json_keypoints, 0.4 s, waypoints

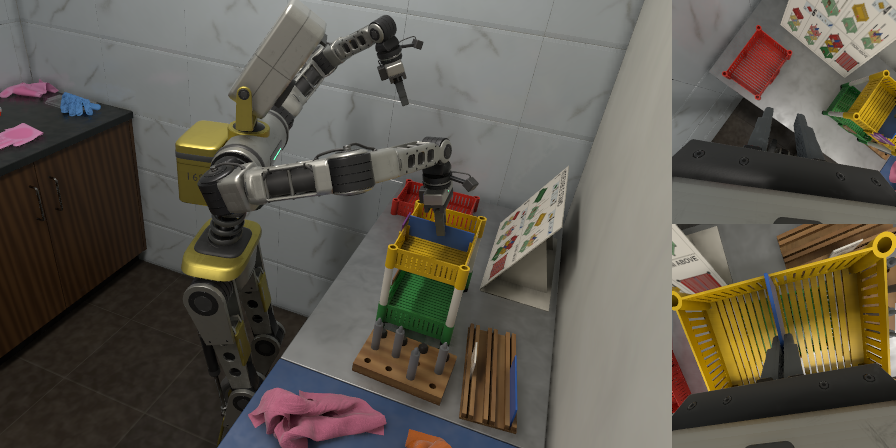R 547 -48 245, 25 -6 -97, -23 -97 0, 3. L 407 332 440, 42 7 -91, 18 -98 0, 30. Base. Camera 399 -1223 936, -8 85 -52, 99 15 9
{"right": {"points": [517.1, -40.2, 361.5, 549.3, -36.6, 245.3, 543.9, -59.0, 245.4]}, "left": {"points": [356.7, 323.3, 548.9, 411.0, 307.5, 440.2, 402.2, 356.4, 440.1]}, "base": [0.0, 0.0, 0.000]}

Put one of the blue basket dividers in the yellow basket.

{"right": {"points": [517.1, -40.4, 351.0, 548.9, -38.2, 234.9, 544.2, -57.6, 235.0]}, "left": {"points": [356.7, 323.3, 548.9, 410.9, 307.6, 440.2, 402.1, 356.4, 440.1]}}
